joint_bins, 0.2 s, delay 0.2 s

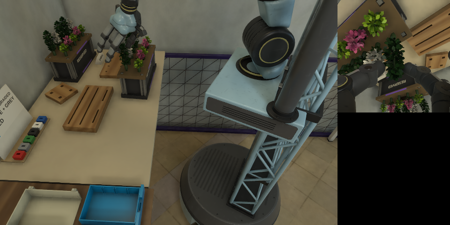R joints -31 11 -15 130 -17 22 -43, 595 119 1061, 34 -6 -94, 27 96 3, 29, tips 0 -27 175, 30 97 176, 0 26 178, -30 94 176. Torso joints 527. Base. Camera 1 778 1521, 35 -62 -70, -87 -49 0

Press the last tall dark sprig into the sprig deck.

128 131 128 129 127 124 129 24 128 128 128 128 128 128 128 128 128 128 128 128 128 128 128 128
